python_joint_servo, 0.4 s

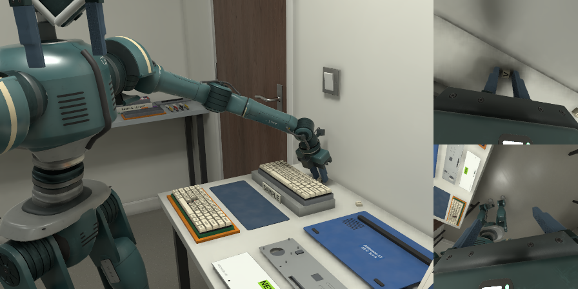R joints 161 49 -121 101 -43 108 -133, 330 -254 552, 0 0 -100, 0 -100 0, 110. L joints 50 53 -66 39 -120 51 -125, 510 637 16, 20 35 -91, 87 -49 0, 28. Torso joints 474. Base. Camera 751 -693 599, -41 86 -32, 91 41 -6
right.servo_j([2.810, 0.851, -2.110, 1.762, -0.746, 1.893, -2.314])
right.gripper.move(0.110)
left.servo_j([0.878, 0.920, -1.145, 0.686, -2.086, 0.894, -2.178])
left.gripper.move(0.028)
torso.move(0.474)
base.move(0.000, 0.000, 0.000)

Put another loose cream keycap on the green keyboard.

left.servo_j([0.880, 0.918, -1.145, 0.683, -2.086, 0.894, -2.179])
left.gripper.move(0.010)
